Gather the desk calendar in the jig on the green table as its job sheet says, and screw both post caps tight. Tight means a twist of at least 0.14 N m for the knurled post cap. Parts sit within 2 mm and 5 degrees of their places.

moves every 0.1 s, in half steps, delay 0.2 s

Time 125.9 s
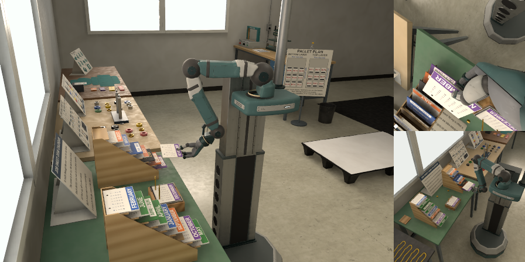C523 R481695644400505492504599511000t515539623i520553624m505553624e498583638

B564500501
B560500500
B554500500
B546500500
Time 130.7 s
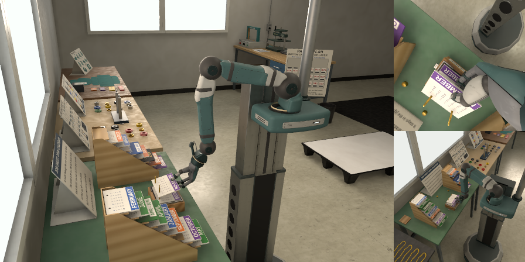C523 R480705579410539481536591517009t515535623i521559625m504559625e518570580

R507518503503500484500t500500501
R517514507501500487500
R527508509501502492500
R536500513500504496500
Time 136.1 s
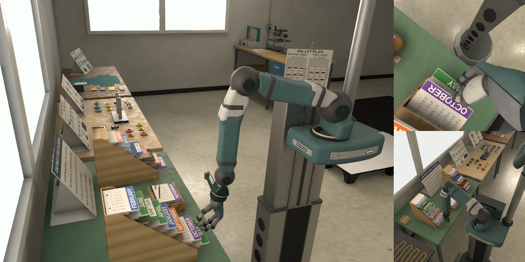C523 R509709507426565482563576519014t515532625i521562626m504561625e543565509

R479504493500498500500
R482502492
R482500492
R489500495
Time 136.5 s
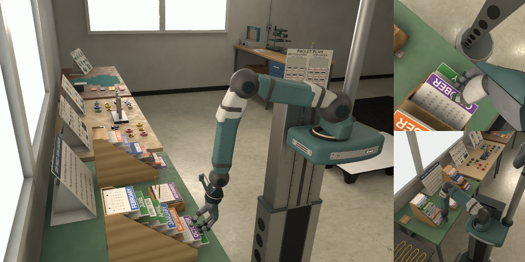C523 R505710506427566482563575520014t515532625i521562626m504561625e543567508

R496500498
hold
hold
Rt500506500i500494500m500495500
hold
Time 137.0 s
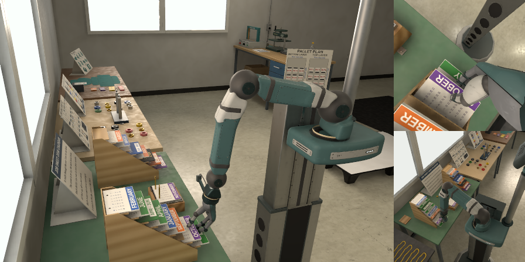C523 R502710505427566481563575520014t515532625i521562626m504561625e543568508

Rt500506500i500493500m500495500
Rt500500499i499498499m500495500
Rt500504499i499496499m500499500
Rt501512496i499491497m500498498
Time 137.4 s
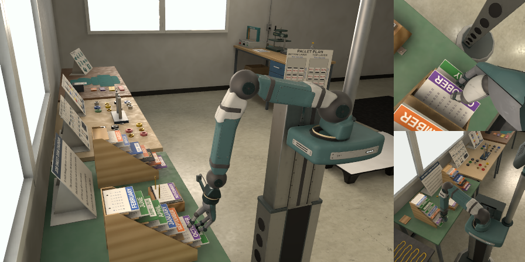C523 R502710505427566481563575520007t515535625i522558627m504557626e543568508

Rt502520493i499487495m501497497
Rt503524491i499484494m501494497
R504500502500500504500i499485494
R512500503499500513500i499486494
R517502505498500521500
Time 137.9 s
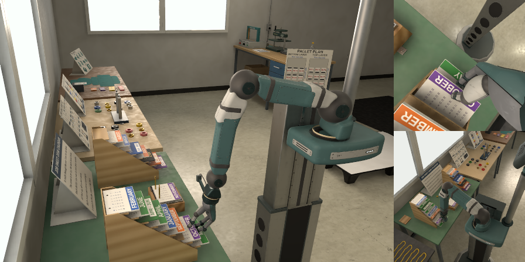C523 R502710505427565481562576520004t515537624i521555626m504555625e543567508

R519502506497500527500
R520500509496500529500
R522500509496500529500
R522502509496502529500
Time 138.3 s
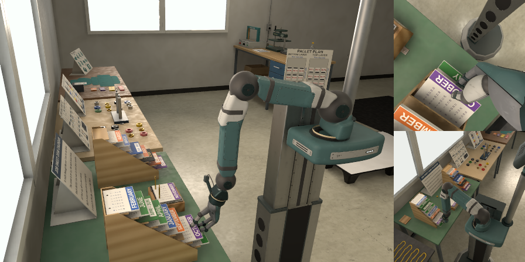C523 R505709505418553480550584518001t515538624i521554625m505554625e542569508

R525502508496502529500
R530502511496502529500
R538502514497502527500
R547500518499502523500
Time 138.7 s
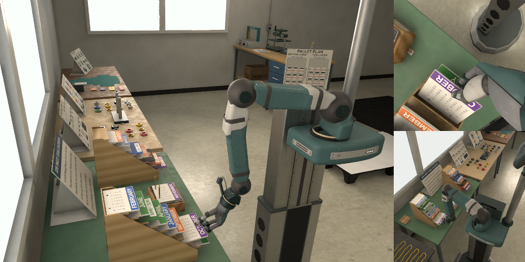C523 R509709507409536480534593516000t515539624i521554625m505554624e541576508

R559498521498504519500
R564486523498504519500
R564462523497504523500
R548446516498504519500
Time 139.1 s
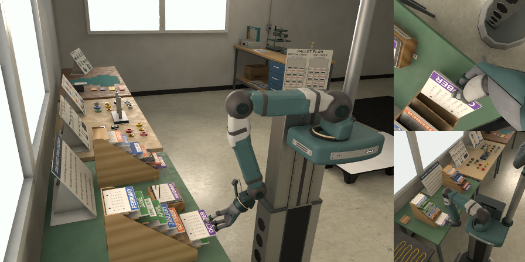C523 R519708511403517481515598513000t515539624i521553625m505554624e540586510

R519444506498502510500
R500460500
R498482499t502520492i500489496
hold
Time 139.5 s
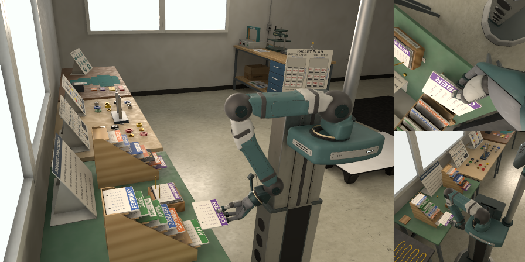C523 R529698514402506483504599512000t515539624i521553625m505554624e540587512

R499500502501500503500
hold
hold
B497500500
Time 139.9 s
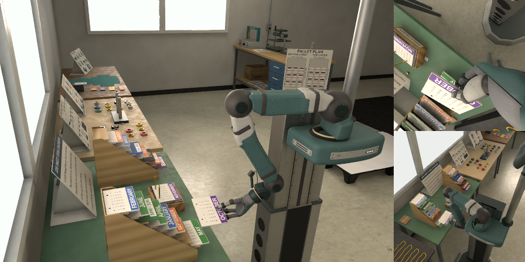C523 R529695514402505483503599512000t515539624i522553625m505554624e540585512

B489500500
B478500500
R498500504 B466500500
Ri498491496m500495497 B456500500
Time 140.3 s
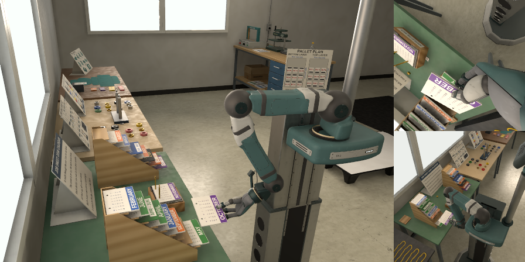C523 R528695515402505483502599512000t515539624i522553625m505555625e539586514

B447500500
B441500500
B437500500
B436500500
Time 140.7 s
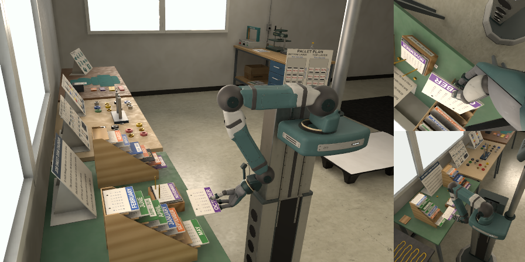C523 R522695533402505483503599512000t515539624i521553625m505554624e533586532

B436500500
B439500500
B445500500
B452500500
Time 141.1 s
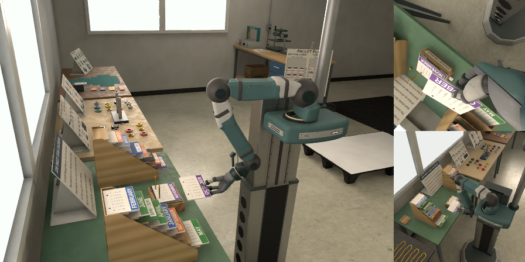C523 R513695560402505483503599512000t515540624i521553625m505555624e524586558

R502500496500500500500 B462500500
B472500500
B484500500
R501498498
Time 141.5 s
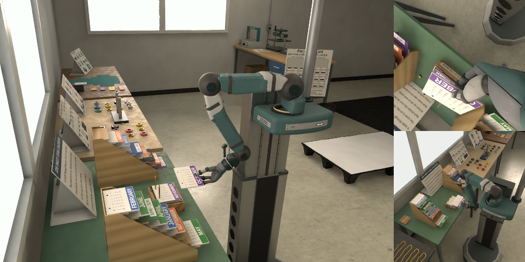C523 R506696580402505483503599512000t515540624i521553625m505555624e517586578

hold
R501500498
hold
hold
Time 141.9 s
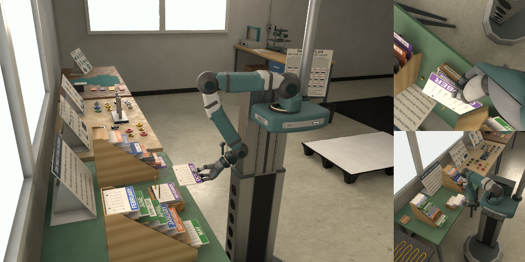C523 R505695583402505483503599512000t515540624i521553625m505555624e516585582

hold
hold
R476492496501500494500
R450484494501500487500
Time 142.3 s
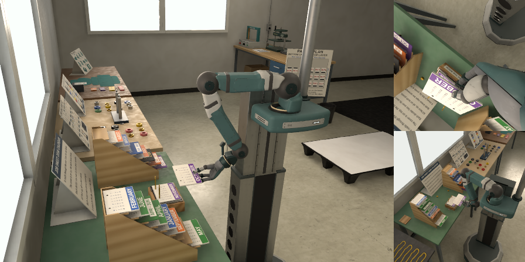C523 R504695583402505483503599512000t515540624i521553625m505555624e516586582

R432478491502498486500
R427478488501498483500
R429482487501500483500
R436490488501498483500
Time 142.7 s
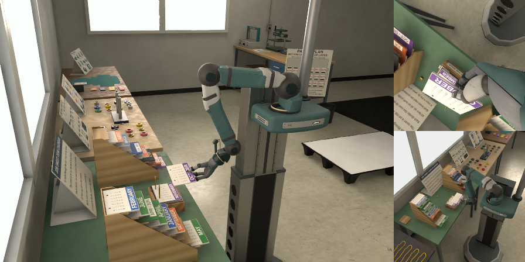C523 R498694582402511483508599512000t515540624i521553625m505555624e517575581

R448500489501498487500t504520491m500495498
R463506491501498494500
R481504494
R496500498501500498500
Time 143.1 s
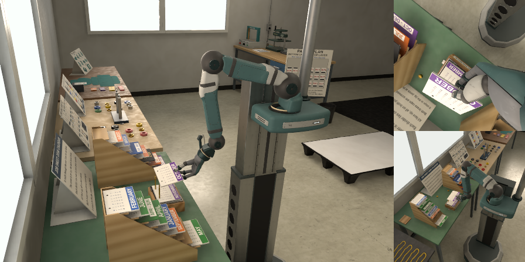C523 R483691580404522482520597513000t515540624i521553625m505555624e519564580

hold
hold
hold
R498506499500500500500
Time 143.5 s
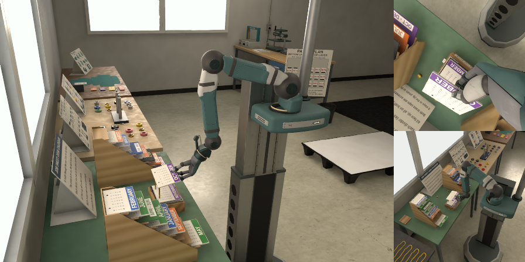C523 R479692579405525482522597514000t515540624i521554625m504555624e519563580

R499510497
R501514498
R500516500
R500516500
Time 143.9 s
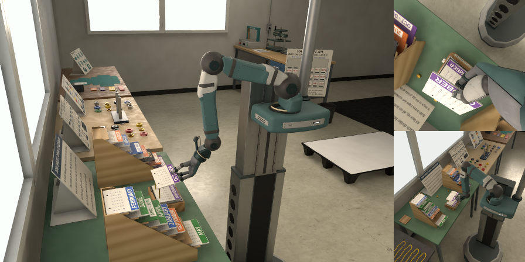C523 R479693578405525482522597514000t515540624i521554625m504555624e519564580

R500514500
R500516500
R500514500
R500508500
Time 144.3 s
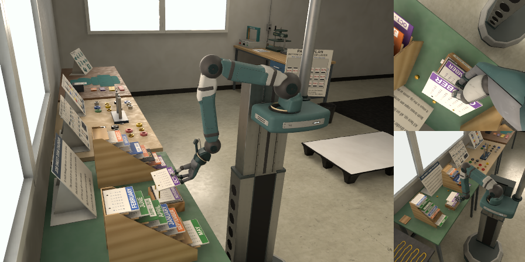C523 R479697578405525481522597514000t515540624i521554625m504555624e518568580

R500504500t502519493i499489496
hold
hold
hold
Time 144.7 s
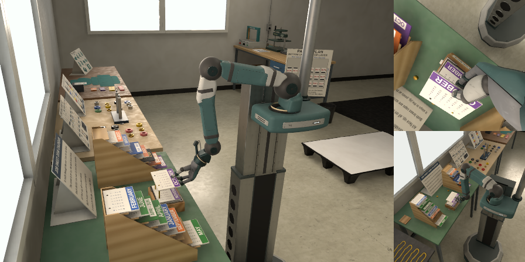C523 R479699578405525482522597514000t515540624i521554625m504555624e518570580

R498492499
R498486499
R500484500
R500484500
R500490500
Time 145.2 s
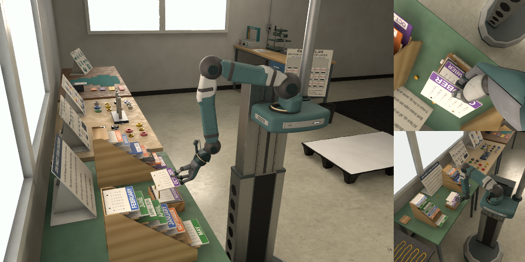C523 R479697578405525482522597514000t515540624i521554626m504555625e518569580

hold
hold
hold
R499502502
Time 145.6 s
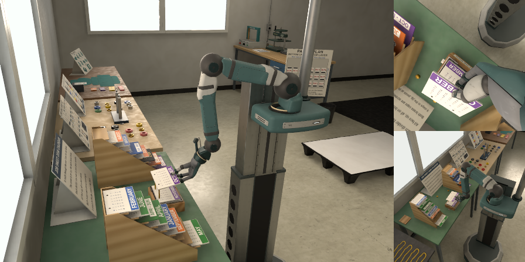C523 R479695578405525482522596514000t515540624i521554625m504555625e518566580

R499508502
R500514500
R502518501
R500516500
R500510500
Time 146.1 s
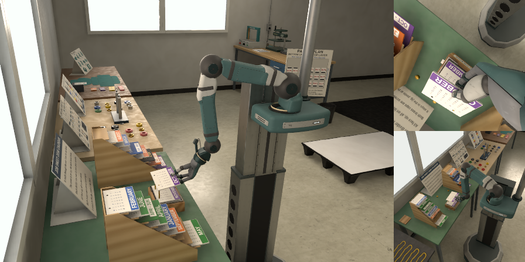C523 R479697579405525482522596514000t515540624i521554625m504555624e518568580

hold
hold
hold
R500490500
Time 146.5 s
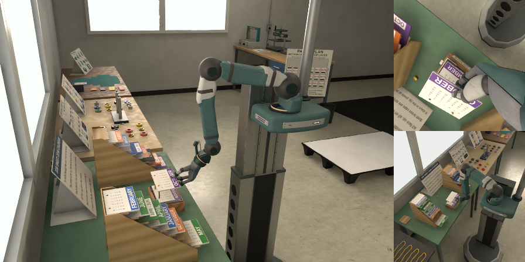C523 R479699579405524482522597514000t515540624i521554626m504556625e517571580

R500482500
R500480500
R500482500
R500488500
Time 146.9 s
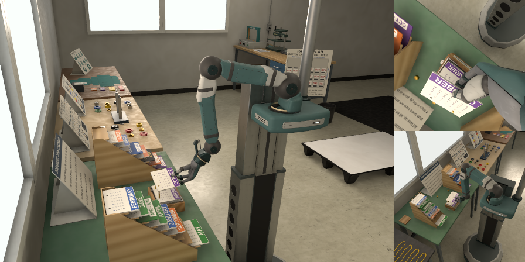C523 R479697579405525482522597514000t515540624i521554626m504555625e518569580

hold
hold
R503498499
R504498500
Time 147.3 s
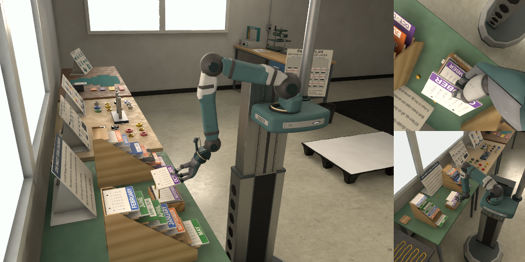C523 R479695579405525482522596514000t515540624i521554626m504555625e519566580

R502504501
R502512501
R500514500
R500514500
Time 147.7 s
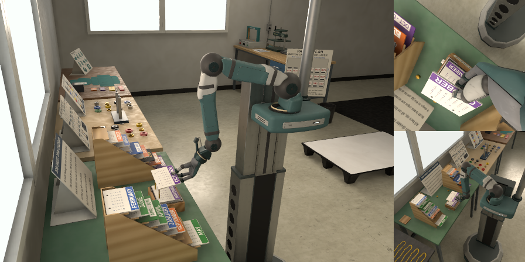C523 R480695579405525482522596514000t515540624i521554626m504555625e518566580

R500514500
R502514501
hold
R500502500
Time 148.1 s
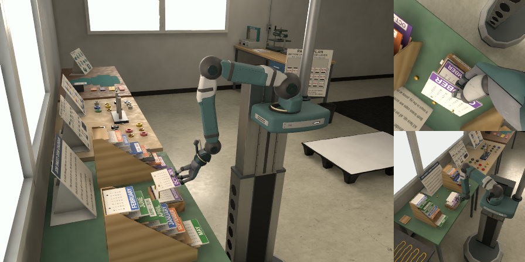C523 R480698579405525482522597514000t515540624i521554626m504555625e518570580

hold
hold
R500504500t502514494i499491496m500495498
R500506500499502497500t501505498i500497499m500498499
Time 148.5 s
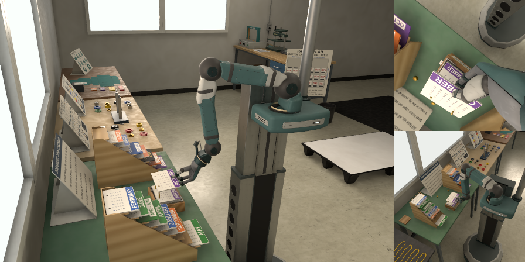C523 R480699579405525482522597514000t515540624i521554626m504555625e517571580

R500508500500502496500t500499500i500501500m500501500
R500508500501500494500t500497500i500504500m500504500
R500512500502500490500t500496500i500505500m500506500
R500514500502500486500t500493500i500507500m500507501
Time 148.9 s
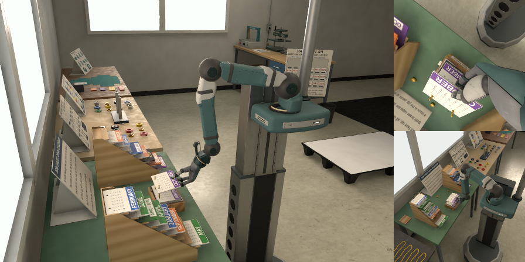C523 R479701579405526482524596513002t515539624i521555626m504555625e517571580

R497516501501500483500t500495500i500504500m500503501
R497514501502500481500
R498514499502500481500
R498514499501500483500
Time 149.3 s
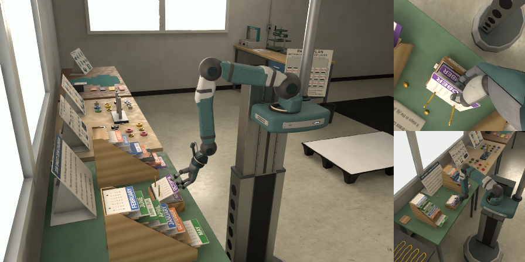C523 R480704579408535483533593514015t515533624i521562626m504562625e517571580

R498516499503500484500
R499516502503500484500m500499499
R511512505502500486500
R523508508501502492500i500499500
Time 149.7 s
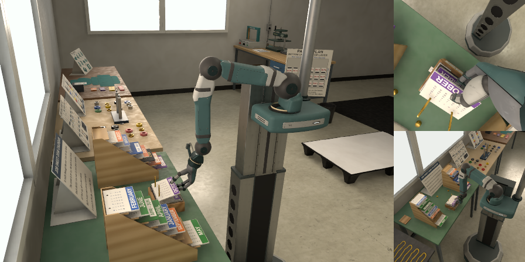C523 R479708579414549483547587516015t515532624i521562626m504562626e518570580

R532502512500502496500
R541496515500502496500
R551474518501504498500
R559454521499504502500m500500501
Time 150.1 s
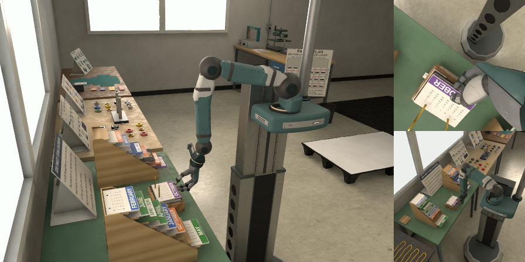C523 R485710581417554484552584516015t515532624i521562626m504562625e518570581

R553444518499504502500
R542446514499504502500
R527460509
R515476506
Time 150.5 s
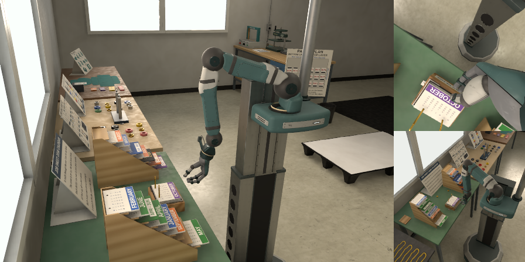C523 R496700585417554487552584514015t515532624i521562626m504562626e520561583

R506490502499500502500
hold
R500500500500500500500
hold
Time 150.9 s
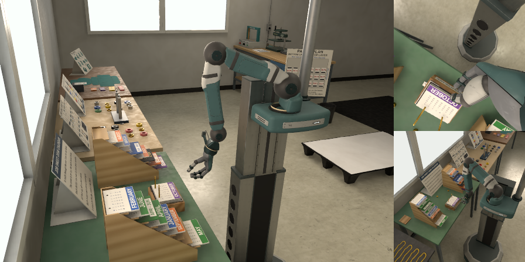C523 R499695586416553487551585513015t515532624i521562626m504562626e522555584

hold
B497500500
B490500500
B479500500
B468500500
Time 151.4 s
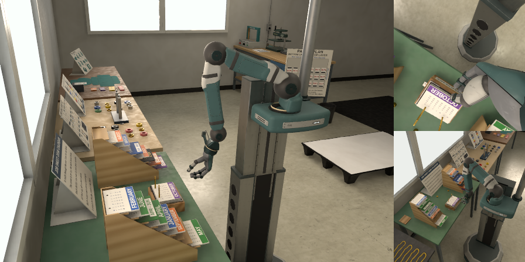C523 R499695586416553488551585514015t515532624i521562626m504562626e522555585

B458500500
B449500500
B443500499
B438500499
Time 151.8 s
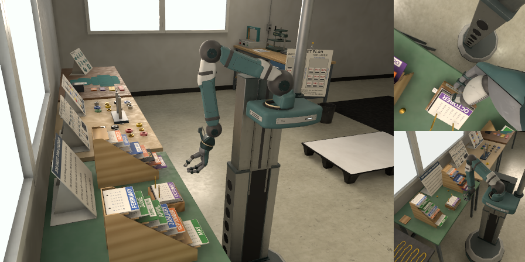C523 R495695598416553488551585514015t515532624i521562626m504562626e517555597

B435500500
B434500500
B434500500
B437500499
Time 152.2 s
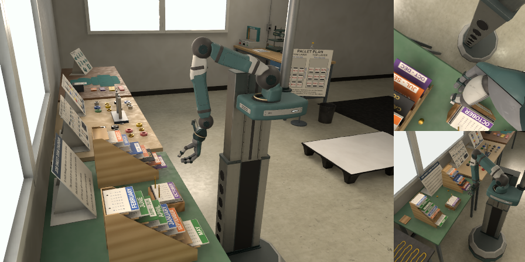C523 R485695627416553488551585513015t515532624i521562626m504562626e509555622

B442500499
B449500500
B458500500
B467500500
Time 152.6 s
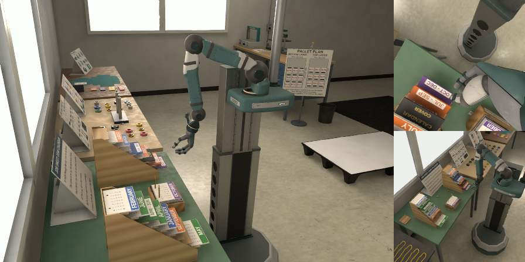C523 R477695650416553488551585513015t515532624i521562626m504562626e500555648

B477500500
B488500500
hold
hold
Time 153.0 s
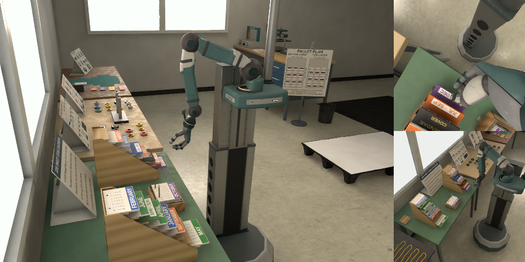C523 R472695664416553488551585513015t515532624i521562626m504562626e495555662

hold
hold
hold
hold
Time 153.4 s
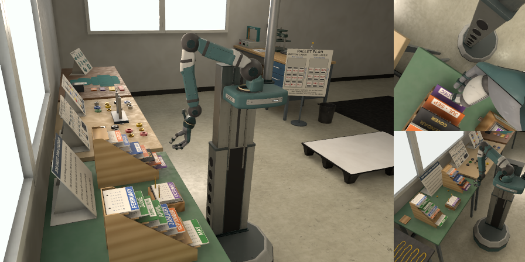C523 R472695665416553488551585513015t515532624i521562626m504562626e495555663

R499504497
R494520489501496498500
R490540478501492494500
R485560468501490492500
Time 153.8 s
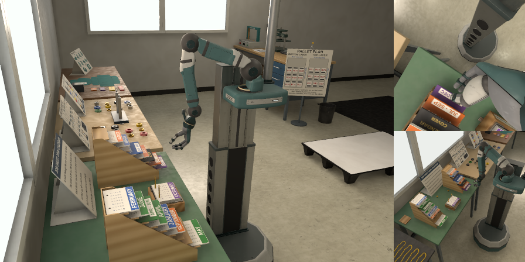C523 R472696664416553487552585514015t515532624i521562626m504562626e494556663

R481566462502490490500
R478558469502492486500
R477542482503496484500
R482526490502498486500
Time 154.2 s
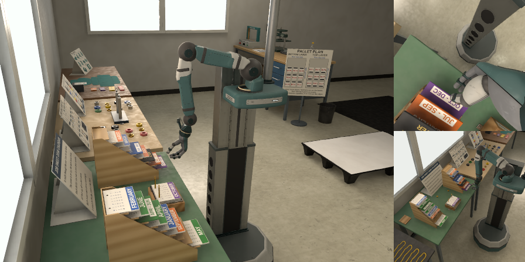C523 R468709657421559482556581518015t515532624i521562626m504562626e491566658

R490514493
R494506498502500496500
R500500500501500498500
R500498500
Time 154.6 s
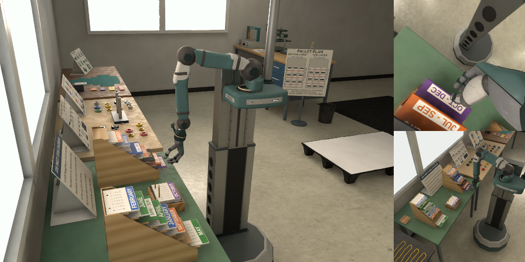C523 R465715655426565482562576520015t515532624i521562626m504562626e490570656

hold
hold
R488504497
R478508495
R475508494
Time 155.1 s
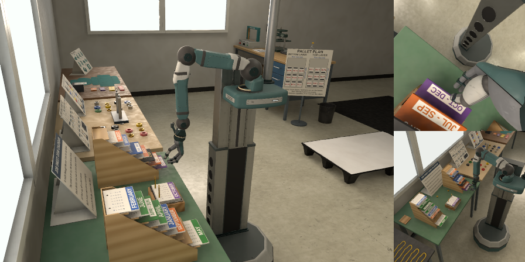C523 R465715655427566482563575520015t515532624i521562626m504562626e490570656

R477504492500498500500
R479502493
R481500494
R489500495
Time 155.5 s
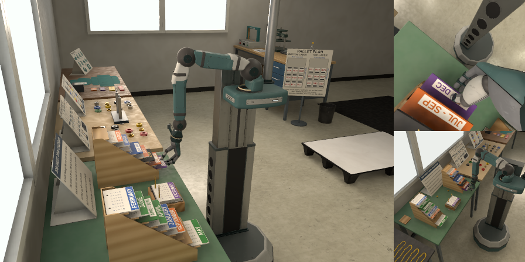C523 R460716654427566481562575520015t515532624i521562626m504562626e490572656

hold
hold
hold
Rt500504501i500494500m500494500
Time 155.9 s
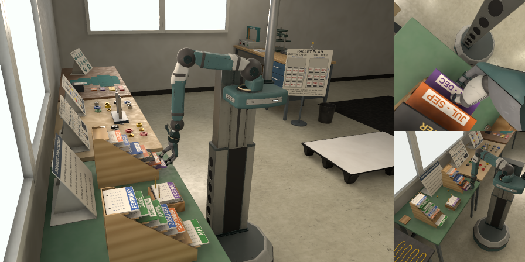C523 R457716653427566481562575520015t515532624i521562626m504562626e490573655

Rt500504501
Rt500505500i500493500m500494500
Rt500507499i500493499m500494499
Rt500505498i500496498m500498499
Rt501513496i499492497m500497498
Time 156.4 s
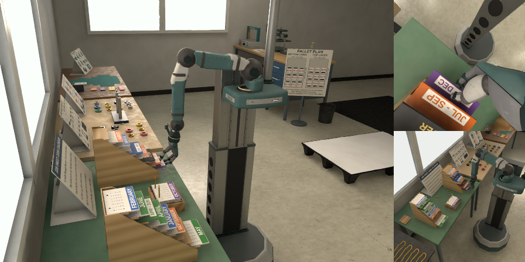C523 R457716653427566481562575520006t515535625i521556626m504555626e490573655

Rt502521492i499488495m500495497
Rt503522491i499487494m500494497
R504500502500500504500t503522491i499486494
R511500505499500513500t502521492m501494497
R517500507498500521500
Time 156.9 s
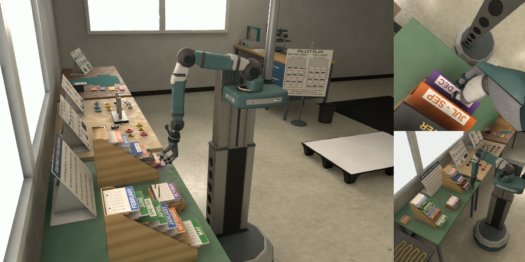C523 R457716653427565481562576520001t515538624i522554625m504554625e490573655

R518502508496500524500
R520502509495502526500
R522502509497502527500
R522500509496500529500
